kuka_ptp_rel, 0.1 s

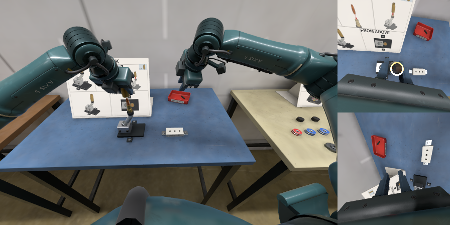R joints 100 46 -82 111 -106 84 160, 524 -164 225, 54 8 -84, -84 12 -54, 25. L joints 83 26 -63 103 -119 92 48, 537 51 217, 53 -19 -82, -34 -94 0, 26. Torso joints 395. Base. Head -13 41. Camera 112 -19 452, 74 -17 -65, -22 -98 0

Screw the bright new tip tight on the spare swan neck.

L: PTP_REL {A1 -0.90, A2 0.42, A3 -0.41, A4 0.46, A5 -0.61, A6 -0.82, A7 -0.11}
L: GRIP(0.0)
